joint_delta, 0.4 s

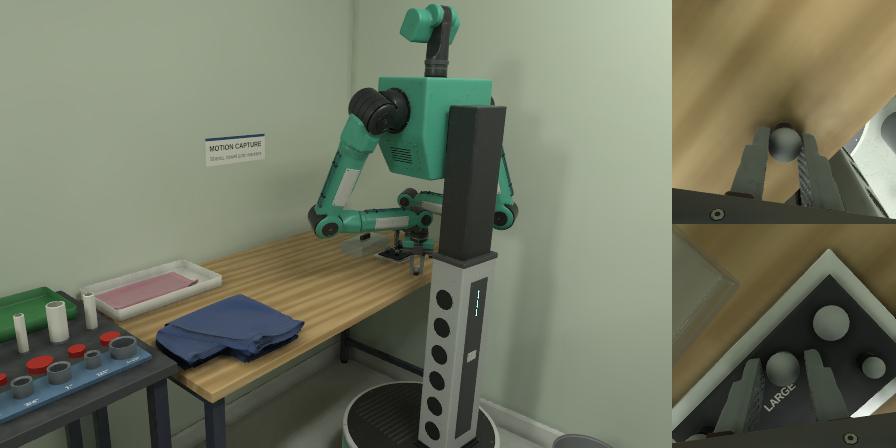R joints -18 15 -18 116 -2 -85 47, 361 -232 42, 21 -11 -97, -42 -91 1, 33. L joints 26 7 -107 104 19 -88 58, 142 -85 22, 4 -5 -100, -76 -65 0, 23. Torso joints 851. Base. Camera -1027 1310 702, 73 -62 -27, -64 -77 3

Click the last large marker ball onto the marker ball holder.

R501500501509502490499501 L500500500499500501500490 B500500500
